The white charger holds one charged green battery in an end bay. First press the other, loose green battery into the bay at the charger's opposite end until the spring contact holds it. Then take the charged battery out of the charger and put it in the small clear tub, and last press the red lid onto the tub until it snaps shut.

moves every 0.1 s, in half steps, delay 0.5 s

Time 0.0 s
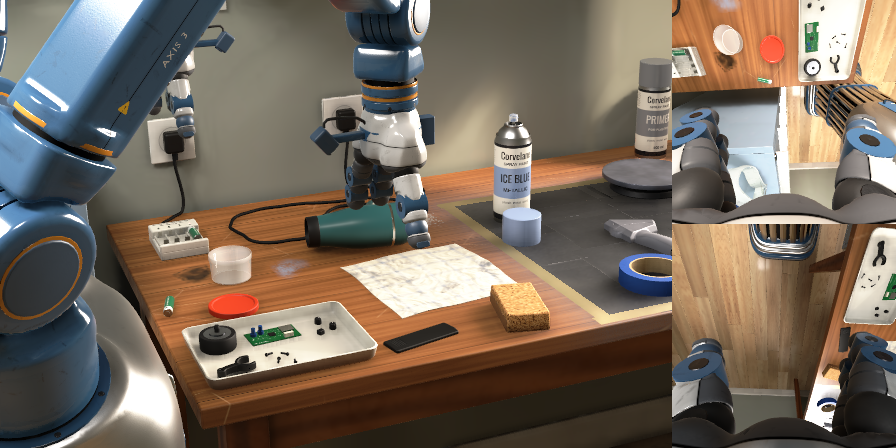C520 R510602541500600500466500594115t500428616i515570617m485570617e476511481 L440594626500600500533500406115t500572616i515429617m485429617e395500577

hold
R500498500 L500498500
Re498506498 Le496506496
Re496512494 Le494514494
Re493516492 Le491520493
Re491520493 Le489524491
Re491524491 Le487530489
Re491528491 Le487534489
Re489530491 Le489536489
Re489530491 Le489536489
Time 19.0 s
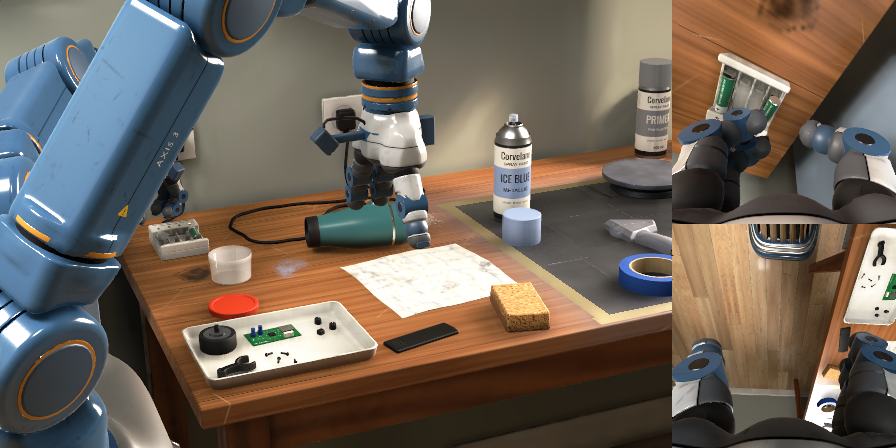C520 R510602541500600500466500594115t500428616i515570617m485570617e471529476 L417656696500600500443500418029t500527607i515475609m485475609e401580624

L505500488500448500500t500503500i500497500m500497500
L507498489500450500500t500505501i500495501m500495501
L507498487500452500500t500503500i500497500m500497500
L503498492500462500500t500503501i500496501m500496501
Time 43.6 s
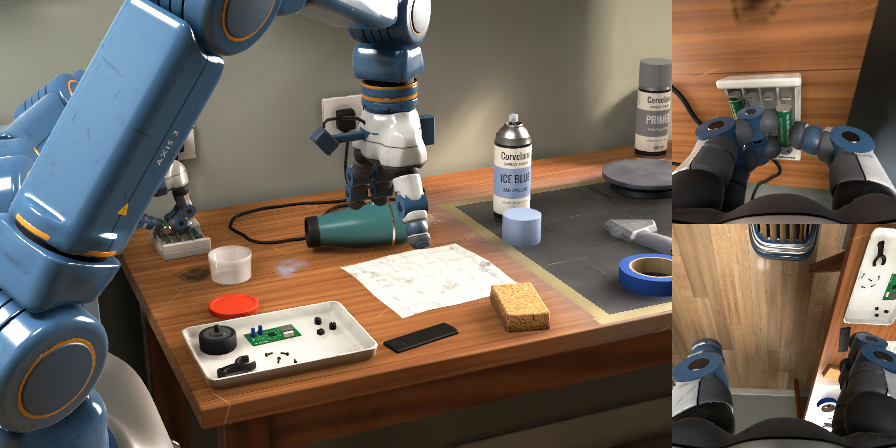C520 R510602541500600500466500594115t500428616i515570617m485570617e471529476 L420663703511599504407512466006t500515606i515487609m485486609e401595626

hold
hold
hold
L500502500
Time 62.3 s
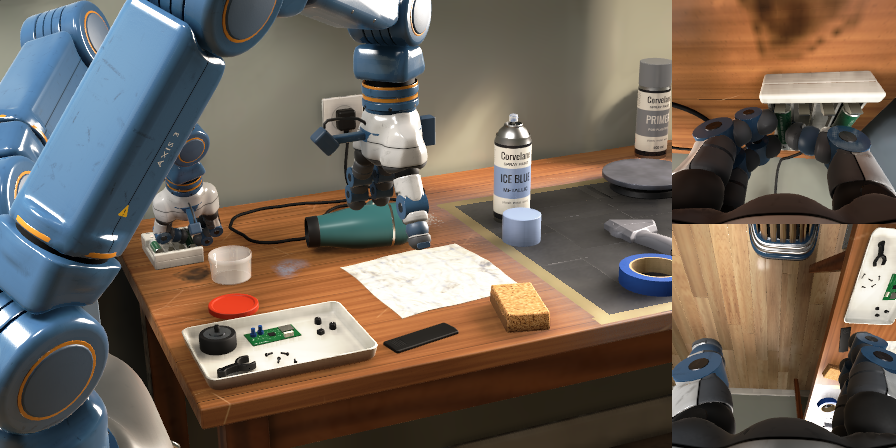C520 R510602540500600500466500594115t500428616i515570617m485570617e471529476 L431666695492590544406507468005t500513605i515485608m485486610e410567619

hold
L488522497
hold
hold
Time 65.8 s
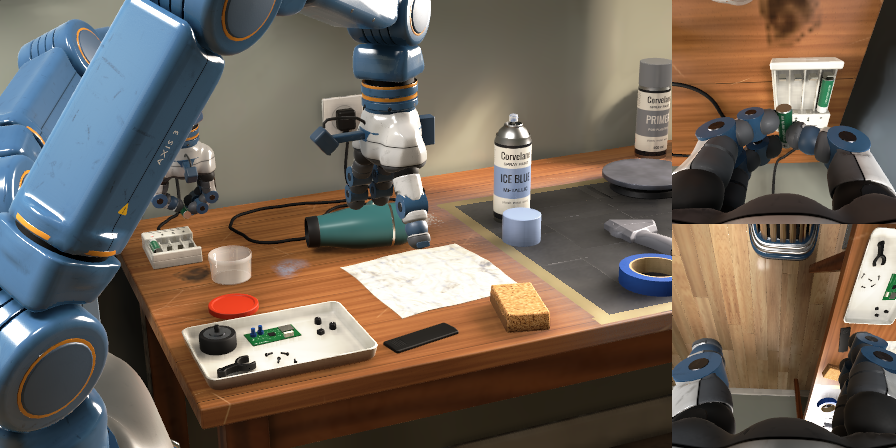C520 R510602541500600500466500594115t500428616i515570617m485570617e471529476 L431653698495599513406500465004t500513606i515487609m485487610e406575622

L544488449492500497500
L541488451492500497500
L532492464492500497500i499515487m501513490
L518496477
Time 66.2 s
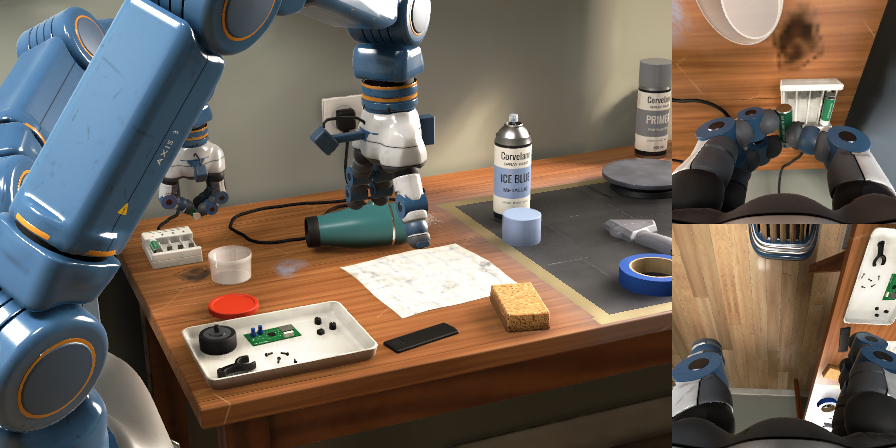C520 R510602541500600500466500594115t500428616i515570617m485570617e471529476 L437651689497600508406500465004t500513606i515487609m485487610e407569620

L509498489
hold
hold
hold
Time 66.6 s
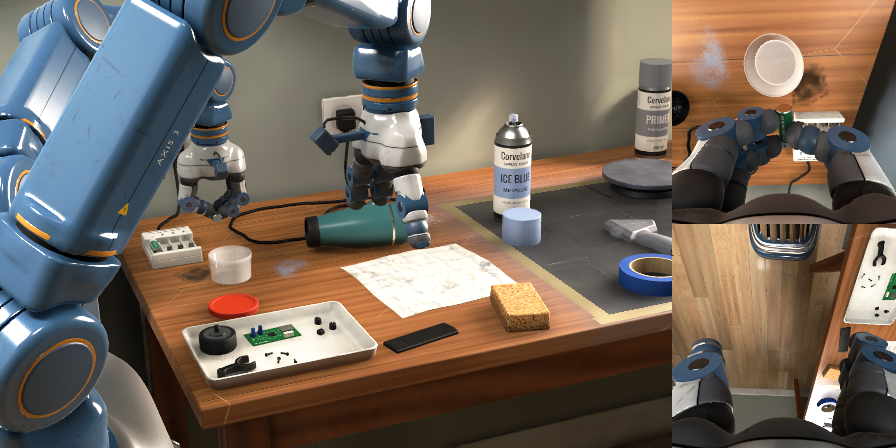C520 R510602541500600500466500594115t500428616i515570617m485570617e471529476 L447648678499600502406500465004t500513606i515487609m485487610e409564617

hold
hold
hold
L501512490e492504503
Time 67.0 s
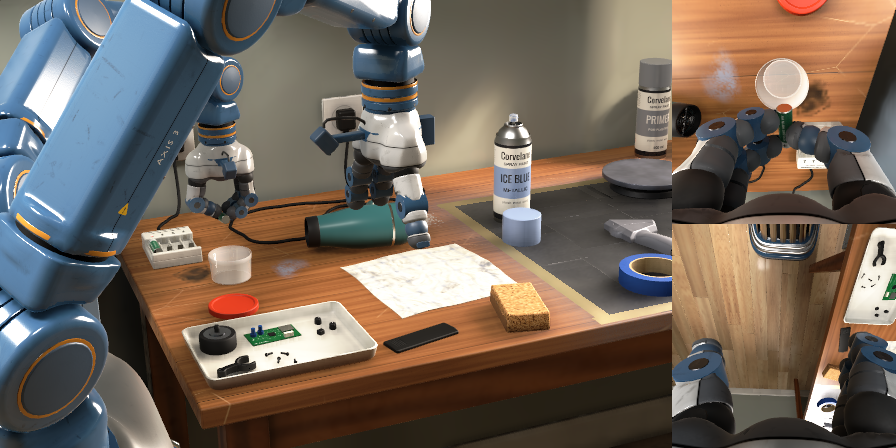C520 R510602541500600500466500594115t500428616i515570617m485570617e471529476 L449648676500600500406500465004t500513606i515487609m485487610e410563617

L505528480e492506503
L504542474e500504502
L506548472
L505542480
L501532492
L500520498
L500512500t500485486m501512491
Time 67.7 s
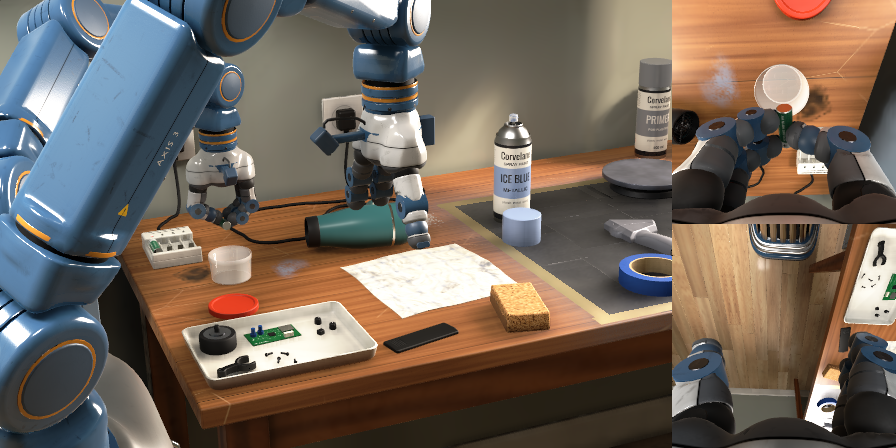C520 R510602541500600500466500594115t500428616i515570617m485570617e471529476 L449652673500600500406500465004t500513606i515487609m485487610e409564617

L500506500
hold
hold
Lt500489490i499512490m501509493
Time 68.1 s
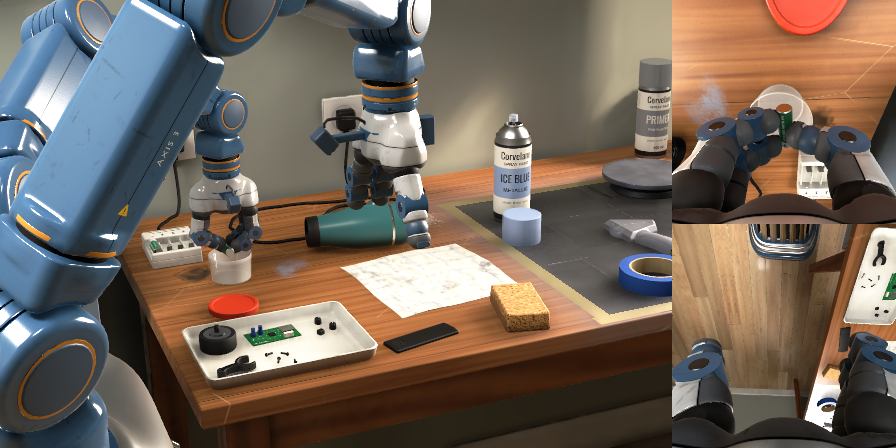C520 R510602541500600500466500594115t500428616i515570617m485570617e471529476 L450661670499600500406500465004t500513606i515487609m485487610e410566618

Lt500496497i499504497m500503498
Lt500501500i500499500m500499499
Lt500502500m500498499
Lt500503500i500497500m500497499
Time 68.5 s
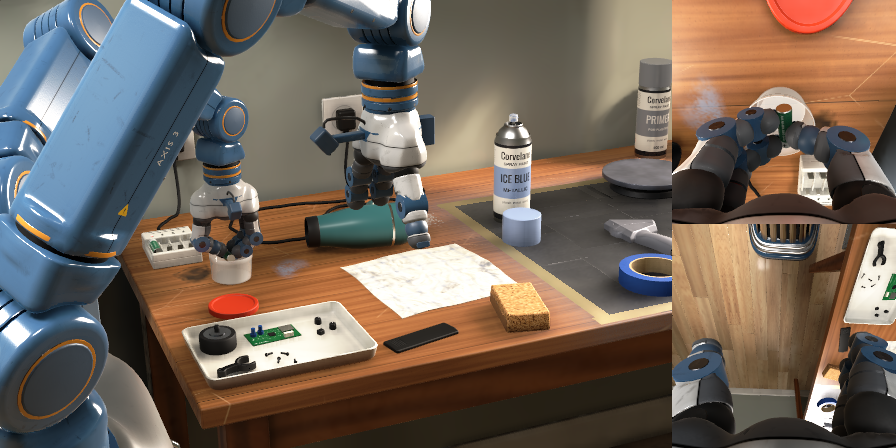C520 R510602541500600500466500594115t500428616i515570617m485570617e471529476 L450662670500600500406500465004t500513607i515487610m485487610e410567619

Lt500505501i500495500m500495500
Lt500506501i500494500m500494500
Li501496500
Lt500504501
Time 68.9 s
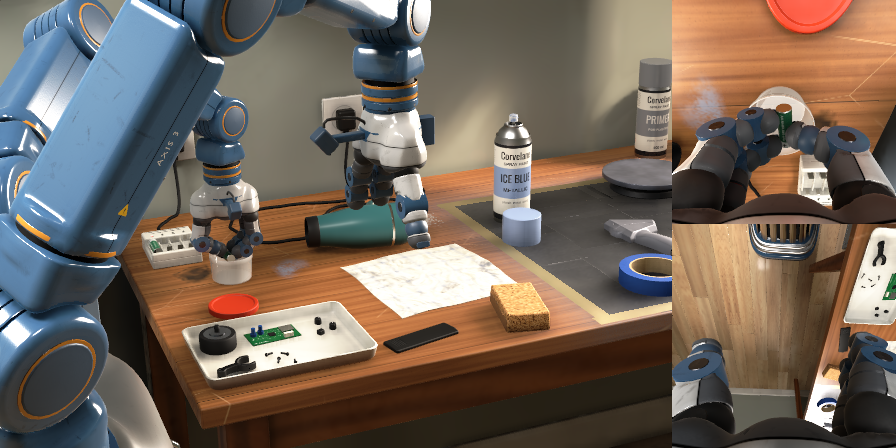C520 R510602541500600500466500594115t500428616i515570617m485570617e471529476 L450662670500600500406500465004t500513607i514486610m485487610e410567619

Li501498500
Lt500503501
hold
hold
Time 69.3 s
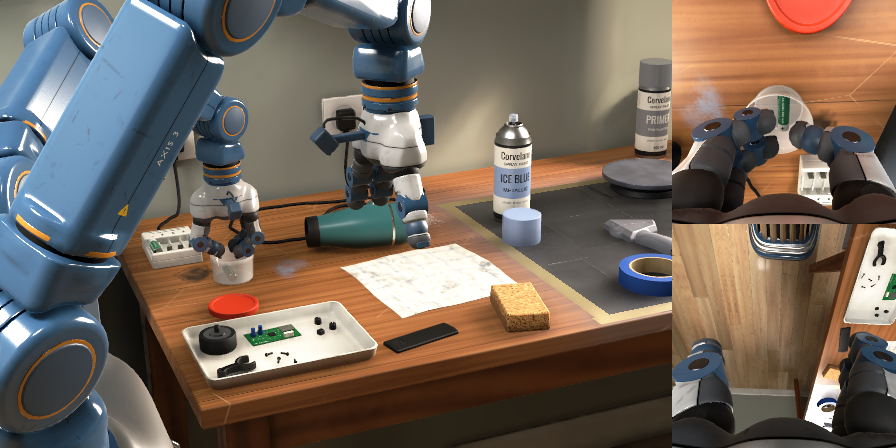C520 R510602541500600500466500594115t500428616i515570617m485570617e471529476 L450662670500600500406500465013t500518607i514482609m485483609e410567619

Lt500502501
L498502500
L498500500t500503501i500499500m500498500
L498492500t500504501i500498500
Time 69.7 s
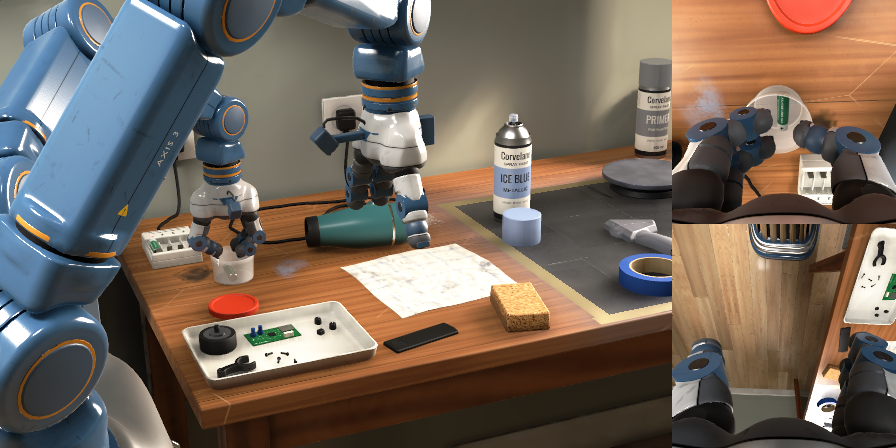C520 R510602541500600500466500594115t500428616i515570617m485570617e471529476 L450662670500600500406500465017t500520607i515481609m485481609e410566619

L500480498t500505501i500497500m500496500
L504458496t500505500i500495500m500495500
L505442492t500502499i500497500m500497500
L507442487t500505499i500493500m500494500
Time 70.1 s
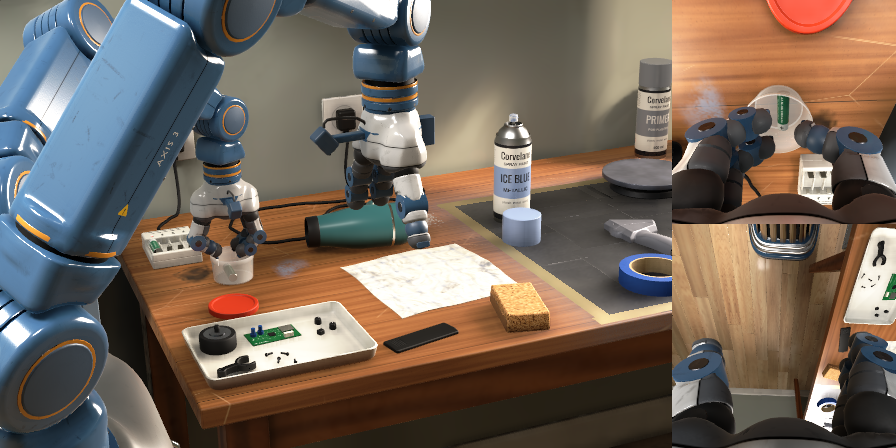C520 R510602541500600500466500594115t500428616i515570617m485570617e471529476 L450662670500600500406500465018t500521608i515480609m485480609e410566619

L507452487i500495500
L504472494
hold
hold
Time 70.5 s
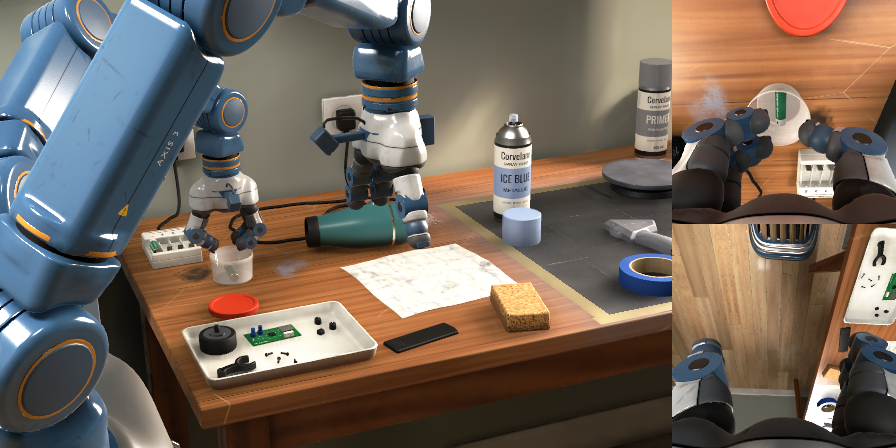C520 R510602541500600500466500594115t500428616i515570617m485570617e471529476 L451656669500600500406500465026t500526608i515477609m485477609e409561616

hold
hold
Lt500505505i500495504m500495504
Lt500518511i500482510m500482510
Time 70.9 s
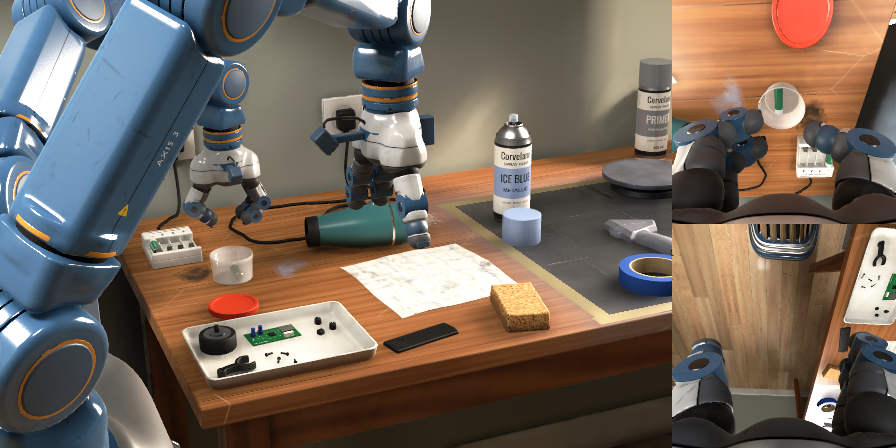C520 R510602541500600500466500594115t500428616i515570617m485570617e471529476 L452647667500600500406500465035t500530608i515472609m485472609e409557614

Lt500531511i500467510m500467510
Lt500535505i500463505m500463505
Lm500472499
Lt500515497i500483497m500484497
Lt500508497
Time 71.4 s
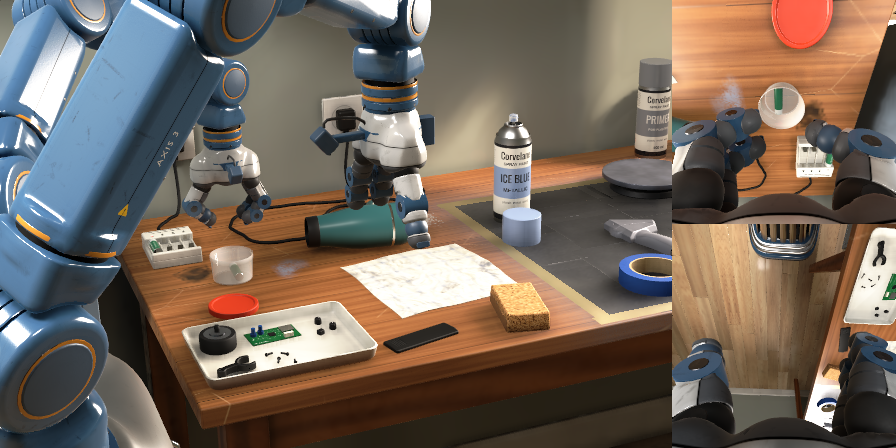C520 R510602541500600500466500594115t500428616i515570617m485570617e471529476 L452647667500600500406500465045t500535612i515468613m485467613e409557614

hold
hold
hold
hold
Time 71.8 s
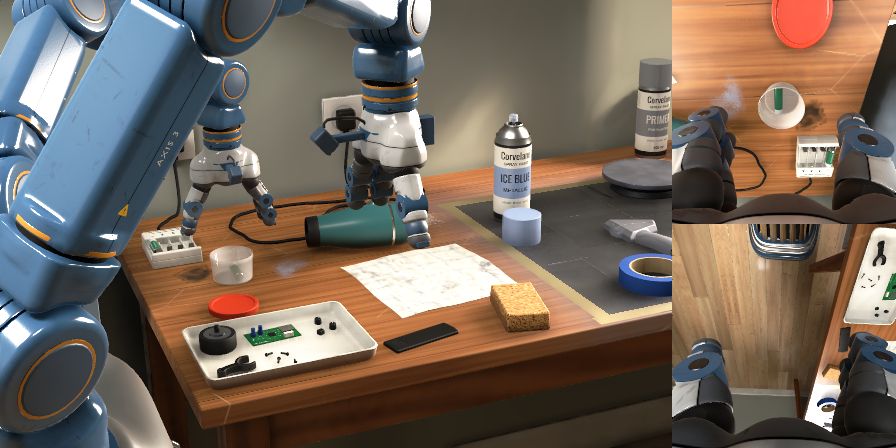C520 R510602541500600500466500594115t500428616i515570617m485570617e471529476 L452647667500600500406500465112t500568618i515433619m485433619e409557614

hold
L499500492t500498501i500501500m500501500
L501502482t500495503i500504502m500504502
L504504468t500496500i500504500m500504500
L505506456500500498500t500495503i500504502m500504502
L504506448t500502499i500500499m500500499
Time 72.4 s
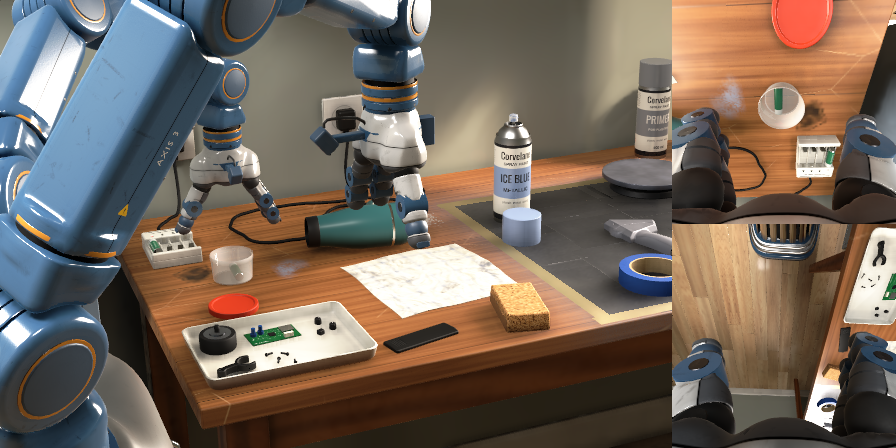C520 R510602541500600500466500594115t500428616i515570617m485570617e471529476 L452647667500600500406500465115t500572616i515429618m485430618e409557614

L504506446t500498499i500504499m500504499
L506508445t500494498i500507498m500507498
L506508447t500493501i500501500m500501500
L506508449t500489503i500507502m500507502
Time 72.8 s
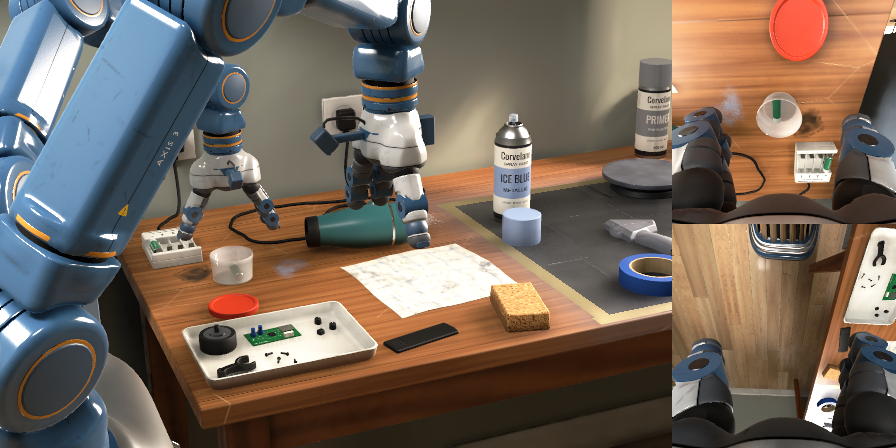C520 R510602541500600500466500594115t500428616i515570617m485570617e471529476 L452649661500600500406500465111t500567617i515433619m485434619e408553612

L505508452t500500499i500501499m500502499
L503504464t500499498i500506499m500504499
L502502478t500498498m500500499
L501502490500500498500t500496500i500502500m500503500
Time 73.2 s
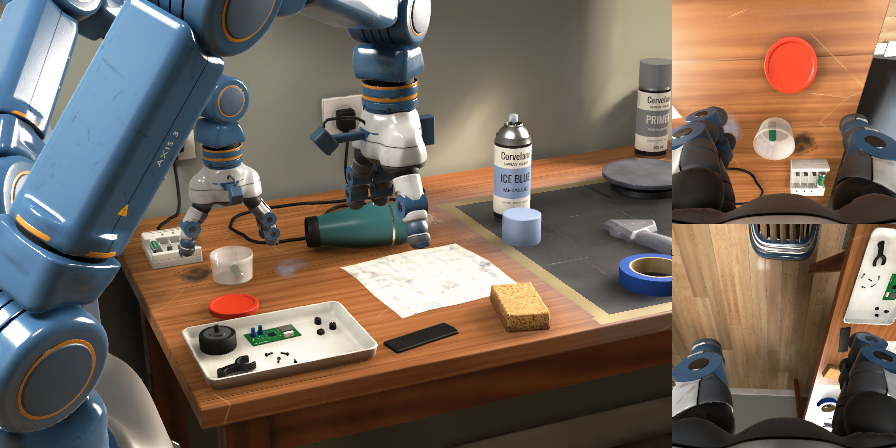C520 R510602541500600500466500594115t500428616i515570617m485570617e471529476 L453650649500600500406501465102t500563617i515439618m485439618e408548608

Lt500501499i500500499m500500499
Lt500498499i500502499m500503499
Lt500498500i500502500m500502500
Lt500500499i500501500m500501500
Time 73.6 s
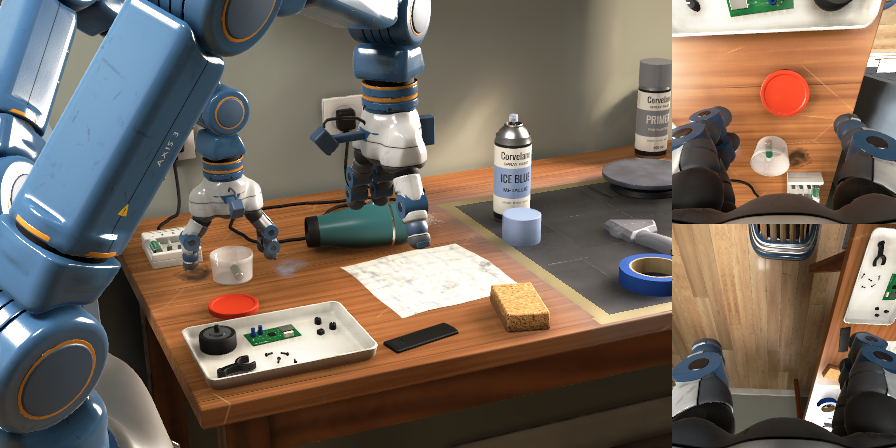C520 R510602541500600500466500594115t500428616i515570617m485570617e471529476 L454652640500600500406501465095t500560617i515443618m485442618e409545606

Lt500496500i500504500m500504500
Lt500488500i500510500m500510500
Lt500498500i500502500m500502500
Lt500502500i500498500m500498500
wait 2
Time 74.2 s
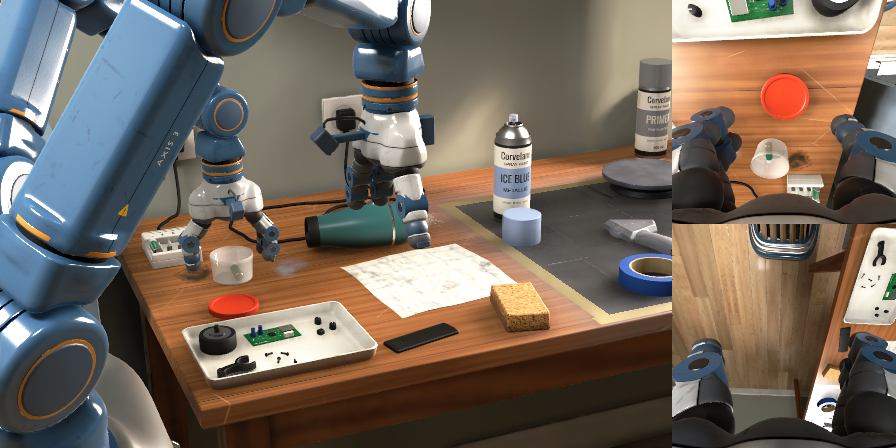C520 R510602541500600500466500594115t500428616i515570617m485570617e471529476 L454652640501600500406501465090t500557616i515445618m485444618e408545606

L500514498e499510510
L500532498
L498550500
L498560500
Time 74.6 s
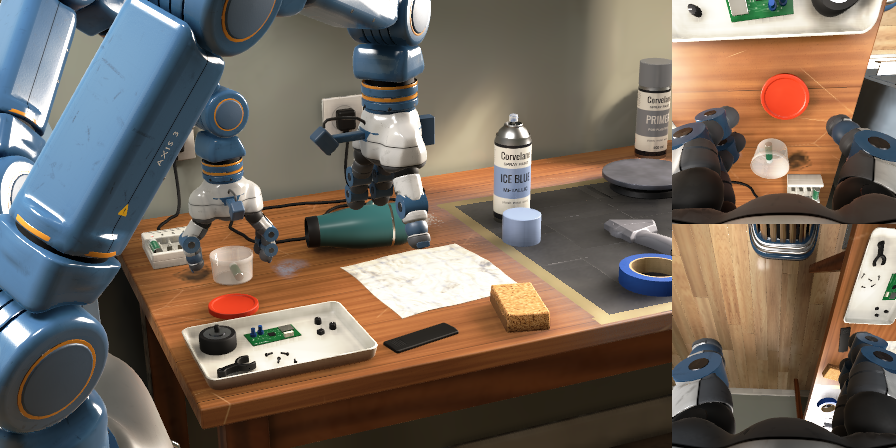C520 R510602541500600500466500594115t500428616i515570617m485570617e471529476 L454652640501600500406501465085t500555616i515447618m485446618e408545606

L500554498
L498540500
L498528500
L500522500
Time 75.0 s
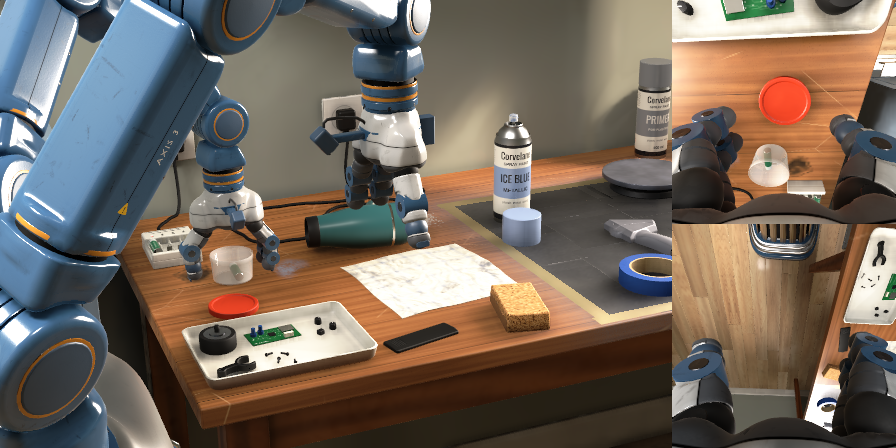C520 R510602541500600500466500594115t500428616i515570617m485570617e471529476 L454658640501600500406501465088t500556616i515446618m485445618e409549609

L500518500
L500512500
hold
Li500499500
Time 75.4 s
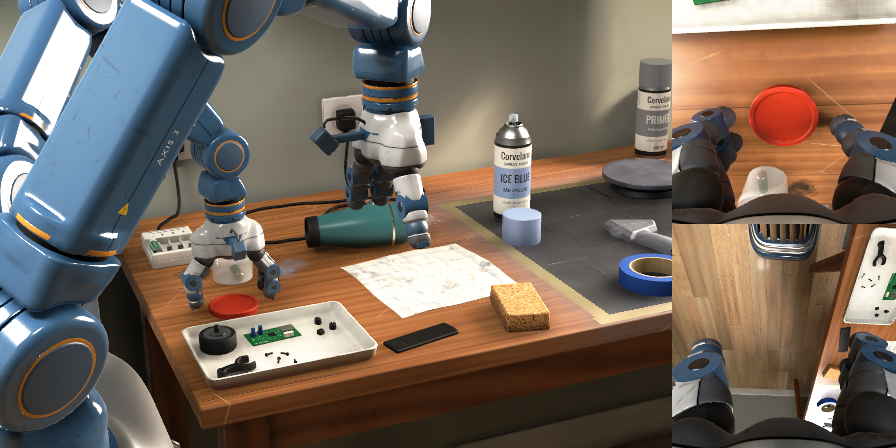C520 R510602541500600500466500594115t500428616i515570617m485570617e471529476 L454668640501600500406501465088t500556616i515446618m485445618e412555612

hold
hold
Lt500495500i500505500m500505500
hold
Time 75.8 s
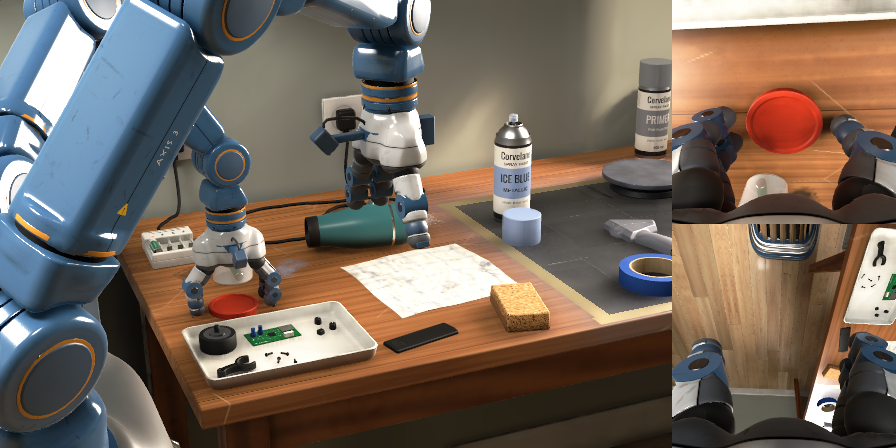C520 R510602540500600500466500594115t500428616i515570617m485570617e471529476 L454670640501600501406501465087t500556616i515447617m485447617e413556613

hold
Lt500495500i500505500m500505500
Lt500494500i500505500m500505500
Li500506500m500505500
Lt500494500m500506500
Lt500494500i500506500
Lt500494500i500506500m500506500
Lt500494501
Lt500493501i500506501m500506501
hold
Li500505500m500505500
Li500505500m500505500
Lt500499500
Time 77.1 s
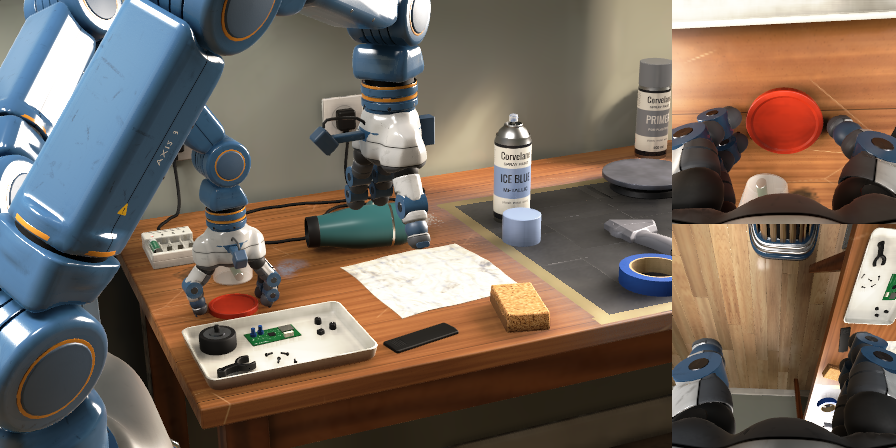C520 R510602540500600500466500594115t500428616i515570617m485570617e471529476 L454670640501600501406501465078t500552615i515452617m485452617e413556613

Lt500494500
Lt500483498i500512498m500512498
Lt500472494i500520496m500520496
Lt500470493i500522495m500522495
Lt500471492i499522494m500522494
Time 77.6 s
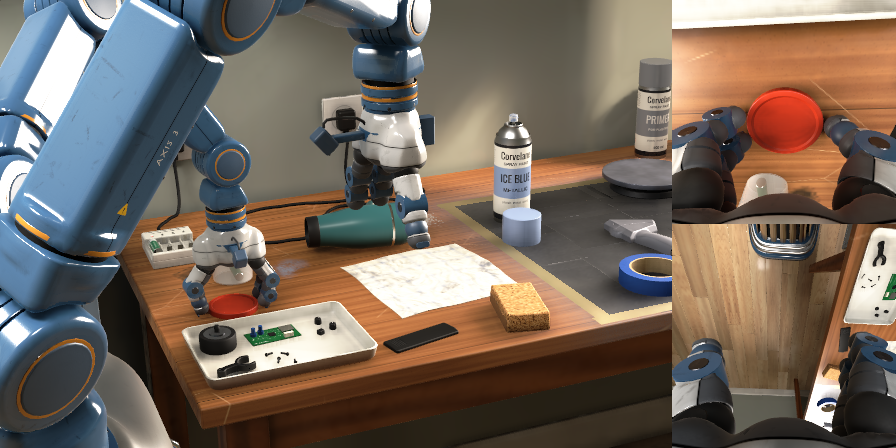C520 R510602540500600500466500594115t500428616i515570617m485570617e471529476 L454670640501600501406501465072t500551616i515456617m485456617e413556613

Lt500475494i499520495m501520495
Lt500478495i499517496m501518496
Lt500481497i499515497m501515497
Lt500484498i499512498m501513498
L498506498t500487499i499510499m501510499
L498500500t500491500i499507500m501508500
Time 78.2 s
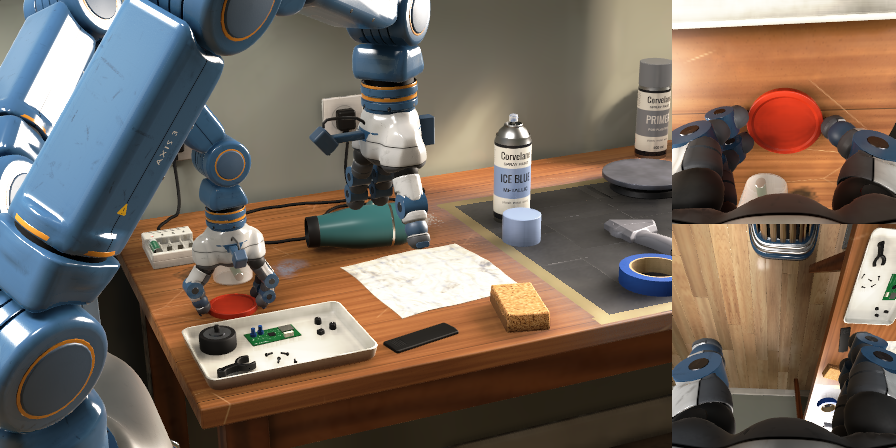C520 R510602540500600500466500594115t500428616i515570617m485570617e471529476 L454670640501600501406501465067t500547615i516458617m484457617e413556613

L498490500t500493500i499505500m501506500
L498474502t500495500i499504499m501504499
L498458506500500502500m501504499
L499444516t500496500i500504500m500504500
L500436526498500502500t500495500i500504500m500504500
L498450526i500504501
L499478516t500495500i500504500m500504500
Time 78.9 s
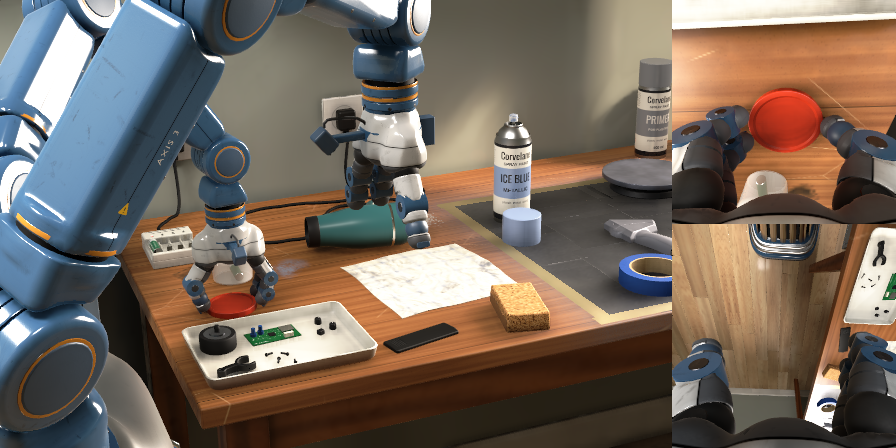C520 R510602541500600500466500594115t500428616i515570617m485570617e471529476 L454667640501600500406501465061t500544616i515461617m485460617e412554612

Lt500496500i500504500m500504500
Lt500496500i500505500m500504500
Lt500504500i500494500m500495500
Lt500510500i500488500m500488500
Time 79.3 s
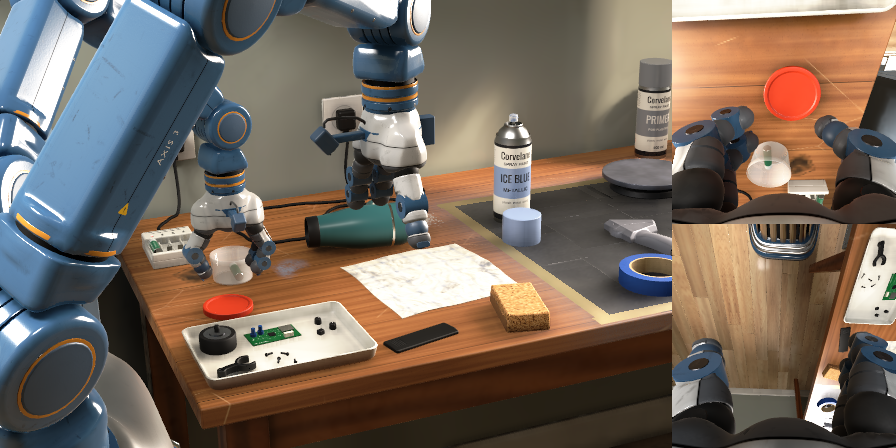C520 R510602541500600500466500594115t500428616i515570617m485570617e471529476 L454655645500600500406499465053t500540616i515464617m485463617e409549609

L500498500t500516500i500482500m500483500
Lt500517500i500481500m500482500
Lt500513500i500486500
hold
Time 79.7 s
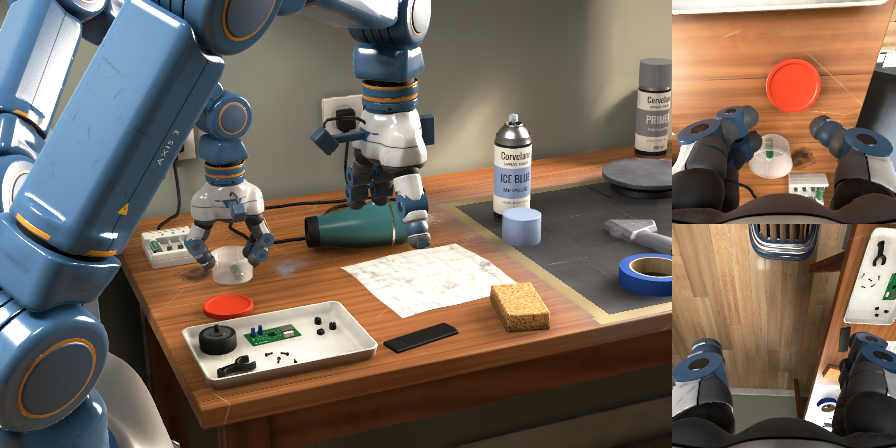C520 R510602541500600500466500594115t500428616i515570617m485570617e471529476 L454655646499600500406499465047t500536616i515467617m485466617e409549609

hold
hold
hold
hold
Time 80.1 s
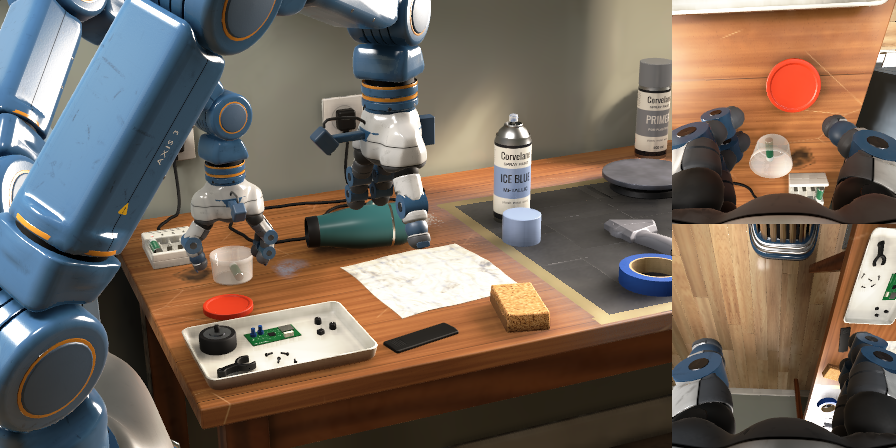C520 R510602541500600500466500594115t500428616i515570617m485570617e471529476 L454654646499600500406499465081t500553616i515449618m485449617e409549609

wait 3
L497512492
L497526484500500498500t500499500m500501500
L496540478502500498500i500501500
L494548474502500498500
L497542480
L497532488
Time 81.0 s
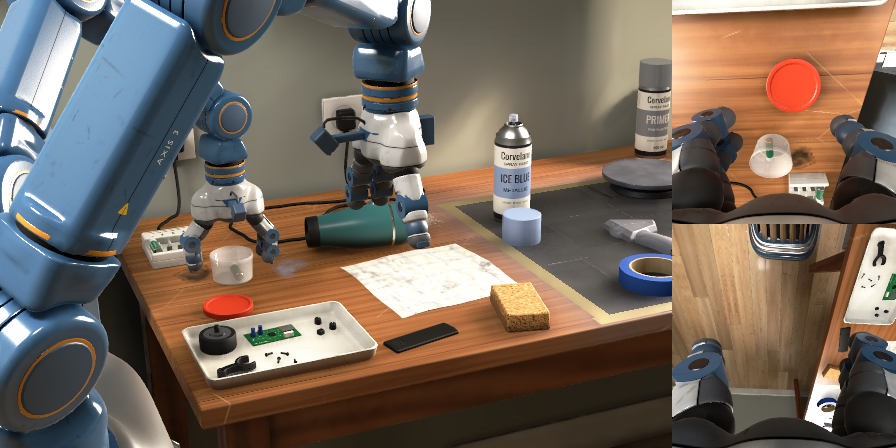C520 R510602541500600500466500594115t500428616i515570617m485570617e471529476 L454655646500600500406500465088t500556616i515445618m485446617e409549609

L500526494
L500520498
L500516500
L500510500
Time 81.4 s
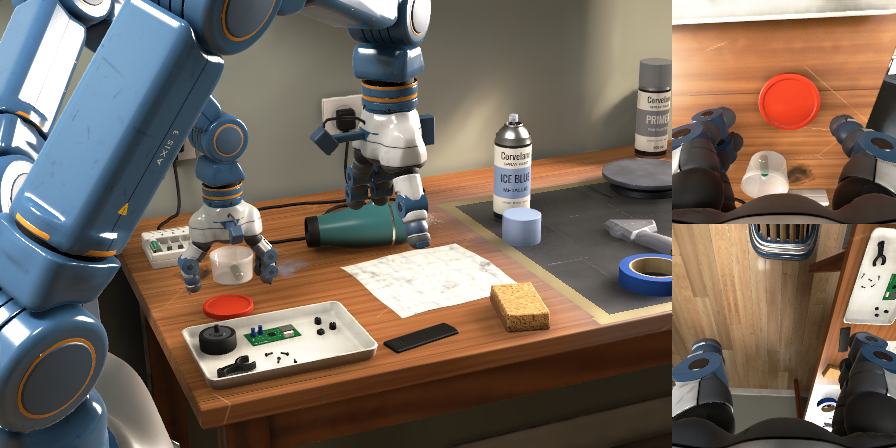C520 R510602541500600500466500594115t500428616i515570617m485570617e471529476 L453664641501600500406501465087t500556616i515446617m485446617e411552611

L498504500
L498504500500500500500
hold
hold
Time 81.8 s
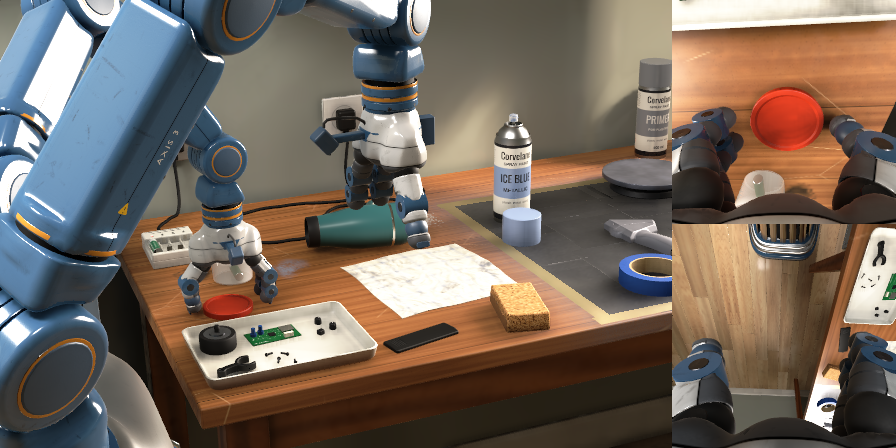C520 R510602541500600500466500594115t500428616i515570617m485570617e471529476 L453670640501600500406501465087t500555616i515446617m485446617e413555612

Lt500494500i500505500m500506500
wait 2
Lt500494500i500505500m500506500
Lt500494500i500506500m500506500
hold
Lt500494500i500506500m500506500
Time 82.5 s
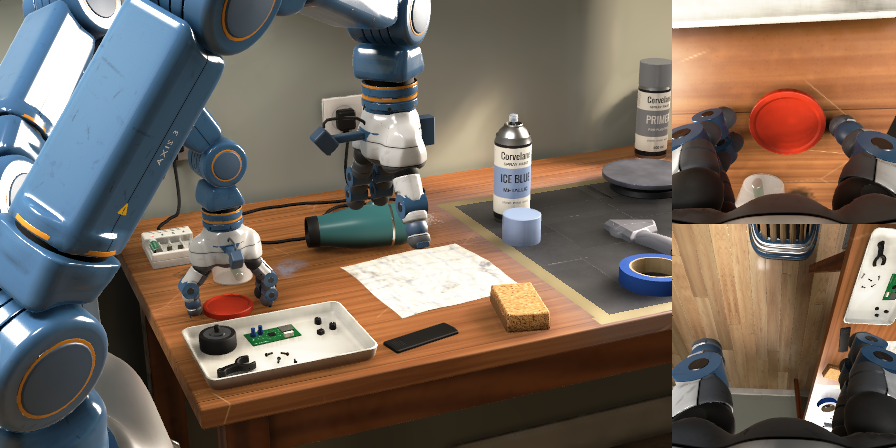C520 R510602541500600500466500594115t500428616i515570617m485570617e471529476 L453670640501600500406501465085t500555616i515447617m485448617e413555612

Lt500494500i500505500
Lt500497500i500505500m500502500
Lt500499500i500505500m499500500
Li500505500
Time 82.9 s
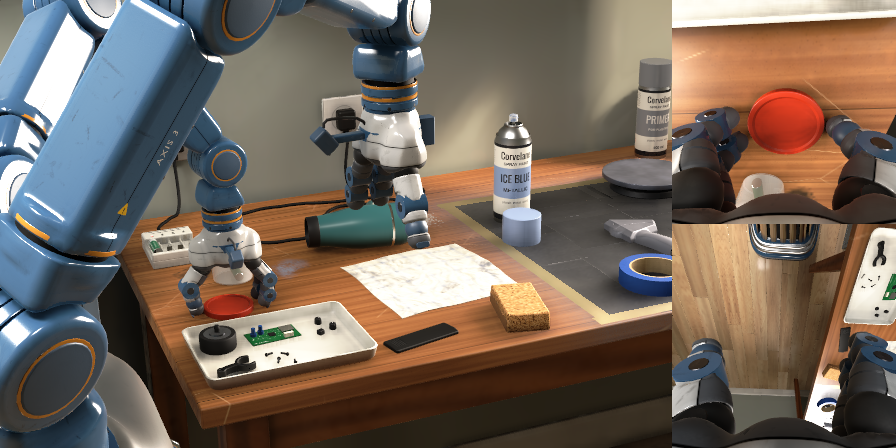C520 R510602541500600500466500594115t500428616i515570617m485570617e471529476 L453670640501600501406501465077t500551615i515451617m485453617e413555612

Li500505500
Li500505500
Lt500496501i500501500m500502500
Lt500493501i500503500m500504500
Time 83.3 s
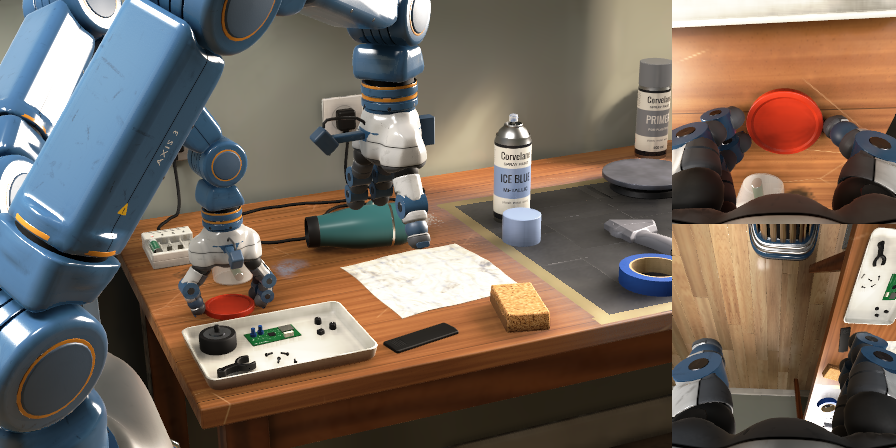C520 R510602541500600500466500594115t500428616i515570617m485570617e471529476 L453670640501600501406501465072t500550615i515456617m485455617e413555612

hold
Li500504500m500504500
Lt500494500
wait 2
L500502500
L500496500
L500490500
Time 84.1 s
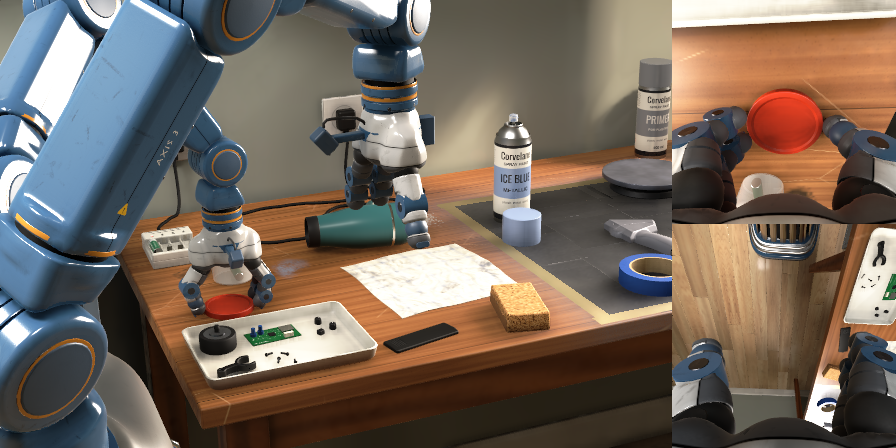C520 R510602540500600500466500594115t500428616i515570617m485570617e471529476 L453670640501600500406501465071t500549616i515456617m485455617e413555612

L500486500
L500486500
L500490500
hold
L500498500
hold
Li500504500m501505500
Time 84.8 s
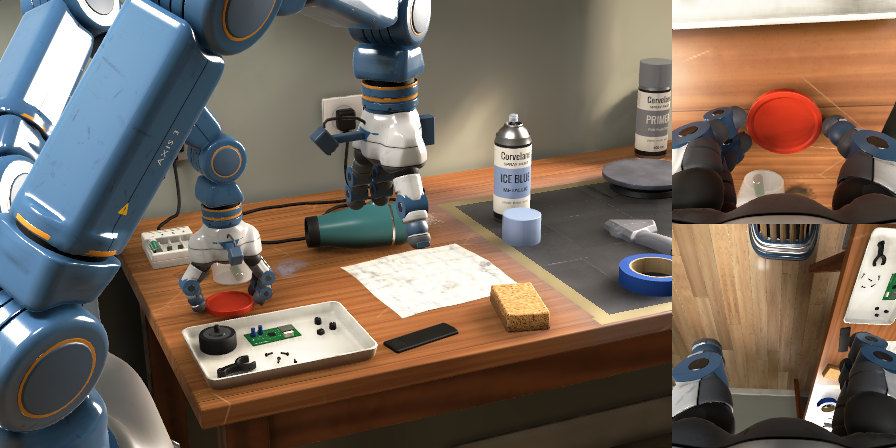C520 R510602541500600500466500594115t500428616i515570617m485570617e471529476 L453668640501600501406501465070t500548616i515456617m485455617e412553611

L498498500
L498488504
L499476508
L499460514
L500448522
L500448534
